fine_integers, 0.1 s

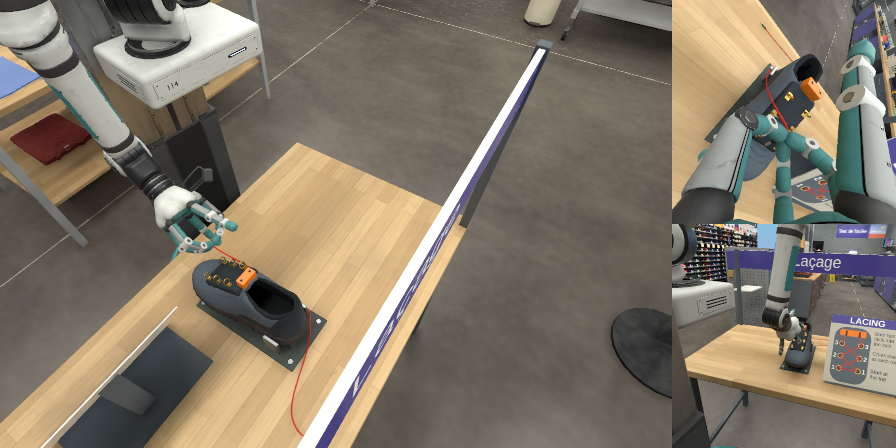R 424 -207 179, 82 4 -57, 2 -100 -4, 1, tips 0 -8 133, 100 -32 140, 6 6 133, -7 8 134, -101 -32 139. Base. Camera 915 -379 849, -39 46 -80, 76 65 0
42399,-20739,17879,-27480,-42,-14339,130,0,-765,13323,10050,-3231,13957,577,557,13274,-686,765,13359,-10074,-3238,13940,0,0,0

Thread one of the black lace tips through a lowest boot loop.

42401,-20745,17885,-27480,-37,-14340,0,0,-377,13025,10457,-3362,13621,286,412,13040,-286,465,13159,-10568,-3434,13529,0,1,1
